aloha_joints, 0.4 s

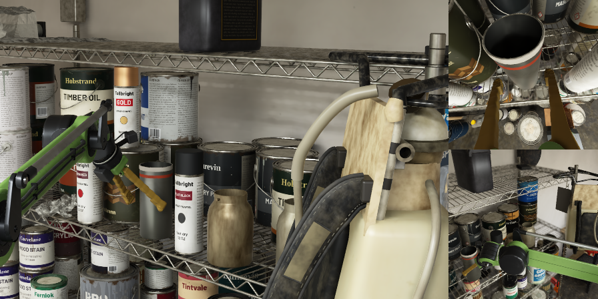R joints -36 15 81 153 -54 41, 785 415 1563, 68 4 -73, 7 -100 1, 96. Torso joints 381. Camera -363 -938 1990, 72 68 -17, 69 -72 1
[-0.630, 0.263, 1.421, 2.665, -0.947, 0.712, 1.00, 0.381]

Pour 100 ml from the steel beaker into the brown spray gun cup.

[-0.626, 0.268, 1.423, 2.667, -0.945, 0.709, 1.00, 0.381]
